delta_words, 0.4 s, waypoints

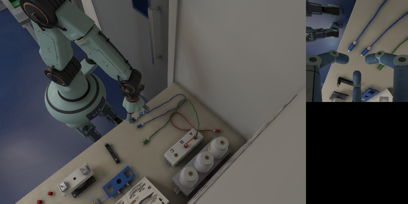R -133 844 426, -7 100 -7, 61 -1 -79, 36, tips 0 -26 133, 22 13 133, -22 13 133. Base. Camera 922, -5 86 51, 100 5 0

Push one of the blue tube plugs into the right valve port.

R left 8 down 23 away 8 ccw 1 tipleft 2t500500500i500500500m499500500
